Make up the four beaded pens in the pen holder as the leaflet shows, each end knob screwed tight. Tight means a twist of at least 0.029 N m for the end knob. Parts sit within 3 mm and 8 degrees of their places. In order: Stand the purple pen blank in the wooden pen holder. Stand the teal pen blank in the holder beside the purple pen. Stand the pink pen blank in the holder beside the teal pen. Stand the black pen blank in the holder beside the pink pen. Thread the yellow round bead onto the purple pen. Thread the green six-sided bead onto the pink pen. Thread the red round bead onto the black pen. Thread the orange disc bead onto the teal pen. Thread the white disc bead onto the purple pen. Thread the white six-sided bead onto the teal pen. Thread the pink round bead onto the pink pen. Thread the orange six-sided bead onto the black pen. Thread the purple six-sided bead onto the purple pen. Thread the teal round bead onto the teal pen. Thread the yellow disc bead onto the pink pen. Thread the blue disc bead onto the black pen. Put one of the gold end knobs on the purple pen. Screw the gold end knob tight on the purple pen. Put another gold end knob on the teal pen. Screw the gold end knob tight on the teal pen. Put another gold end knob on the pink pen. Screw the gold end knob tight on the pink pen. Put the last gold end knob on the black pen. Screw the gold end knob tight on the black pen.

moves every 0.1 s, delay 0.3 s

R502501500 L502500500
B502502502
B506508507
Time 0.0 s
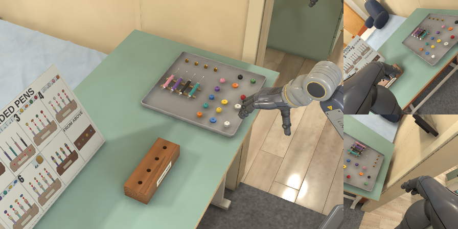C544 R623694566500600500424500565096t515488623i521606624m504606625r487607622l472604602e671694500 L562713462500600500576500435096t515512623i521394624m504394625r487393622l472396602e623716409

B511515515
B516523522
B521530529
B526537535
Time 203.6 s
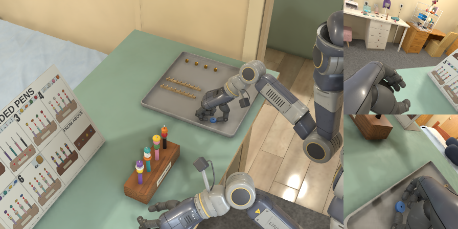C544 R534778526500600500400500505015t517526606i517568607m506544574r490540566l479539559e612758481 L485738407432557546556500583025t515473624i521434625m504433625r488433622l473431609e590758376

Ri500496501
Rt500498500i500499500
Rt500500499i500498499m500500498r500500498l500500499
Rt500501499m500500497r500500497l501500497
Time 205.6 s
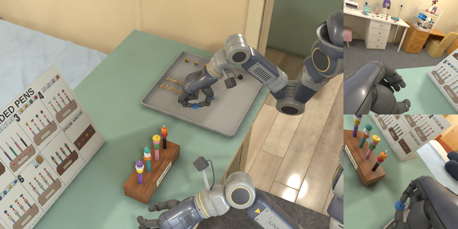C544 R516745510500600501400500496007t518531607i518562608m506544566r490541559l479540553e594750526 L484738407432557546556500583025t515473624i521434625m504433625r488433622l473431609e590758376

R469496468500497501500
R475501474500498501500
R483502483500498501500
R492501492
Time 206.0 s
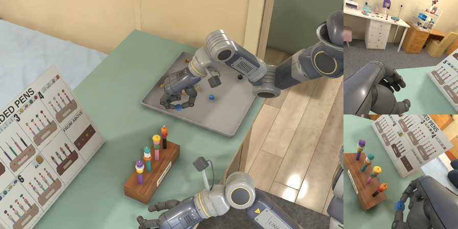C544 R502736496501600501400501490007t518531607i518562608m506544566r490541559l479540553e574739531 L484738407432557546556500583025t515473624i521434625m504433625r488433622l473431609e590758376

hold
hold
hold
hold
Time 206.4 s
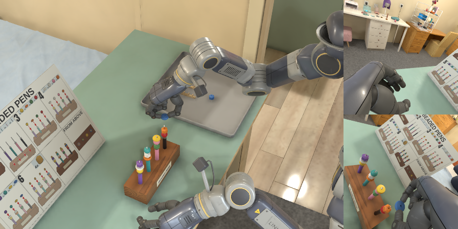C544 R494736488500600501401501487007t518531607i518562608m506544566r490541559l479540553e566736529 L484738407432557546556500583025t515473624i521434625m504433625r488433622l473431609e590758376

hold
R501507498
R500512496
R500513496
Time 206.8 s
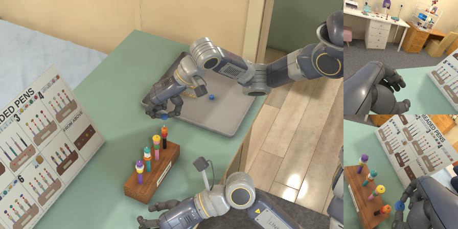C544 R494736488500600501401500488007t518531607i518562608m506544566r490541559l479540553e567736529 L484738407432557546556500583025t515473624i521434625m504433625r488433622l473431609e590758376

R501512497
R501510499499500500500
R501509500
R501510500500500500500
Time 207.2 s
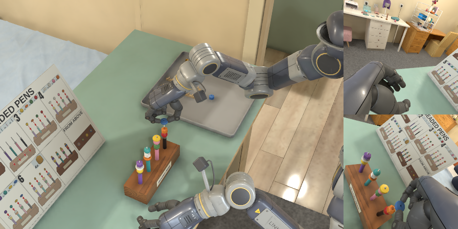C544 R493741487500600501401500487007t518531607i518562608m506544566r490541559l479540553e568738527 L484738407432557546556500583025t515473624i521434625m504433625r488433622l473431609e590758376

R501511499
R501507500
hold
hold
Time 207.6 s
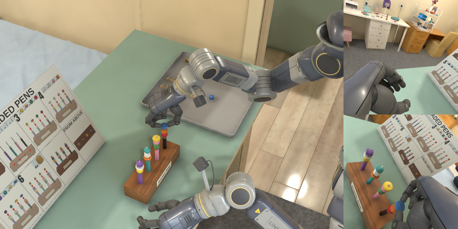C544 R494745487500600500401500488007t518531607i518562608m506544566r490541559l479540553e571740526 L484738407432557546556500583025t515473624i521434625m504433625r488433622l473431609e590758376

hold
hold
hold
hold
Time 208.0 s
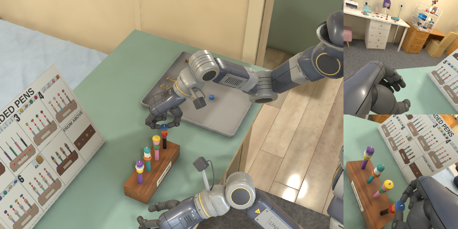C544 R494746487500600500401500488007t518531607i518562608m506544566r490541559l479540553e572741526 L484738407432557546556500583025t515473624i521434625m504433625r488433622l473431609e590758376

Rt500502499r500501499l500501500
Rt500501500i500499500r500500499l500501500
Rt500499500i500501500r500499500l500499500
Rt500497500i500502500r500499500l500499500
Rt500496500i500504499
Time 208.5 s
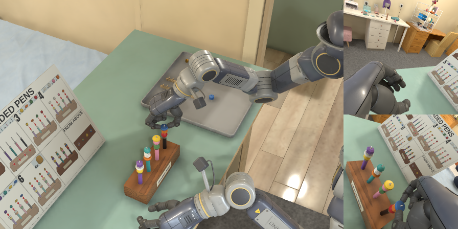C544 R494746487500600500401500487007t518531607i518562608m506544566r490541559l479540553e572741526 L484738407432557546556500583025t515473624i521434625m504433625r488433622l473431609e590758376

Rt499495500i499505500r500500501
Rt499497500m500500504r500500502l500500503
Rt500499500m500500506
R501499499m500500506r500500502
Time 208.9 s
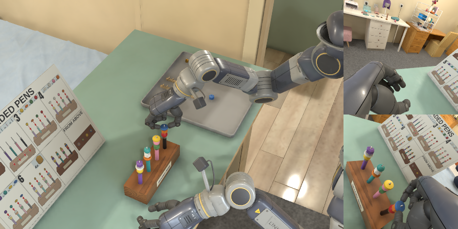C544 R494746487500600500401500487011t518528607i518564608m506544566r490540559l478540553e572741526 L484738407432557546556500583025t515473624i521434625m504433625r488433622l473431609e590758376

R501494500m500500505r500500502l501500502
R501487500r500500502e490490506
R501479500r500500502l501500502
R501475500r500500502l500500502
